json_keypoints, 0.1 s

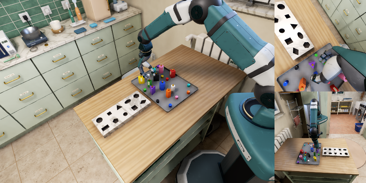R 452 -414 911, -49 35 -80, 66 -44 -60, 54, tips 15 12 124, 21 81 126, 4 81 125. Base. Camera 438 335 1550, 9 -69 -72, -100 -4 -9
{"arm": {"points": [510.7, -456.8, 1006.4, 427.6, -398.1, 932.8, 476.6, -430.9, 888.3], "thumb": [15.0, 12.4, 124.2], "index": [21.1, 81.3, 125.8], "middle": [4.1, 81.4, 125.1]}, "base": [0.0, 0.0, 0.000]}

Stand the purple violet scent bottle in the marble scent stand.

{"arm": {"points": [511.5, -456.5, 984.9, 428.2, -397.8, 911.5, 477.3, -430.8, 866.8], "thumb": [15.2, 12.1, 124.2], "index": [21.5, 81.4, 125.6], "middle": [4.1, 81.5, 125.1]}, "base": [0.1, 0.0, 0.000]}
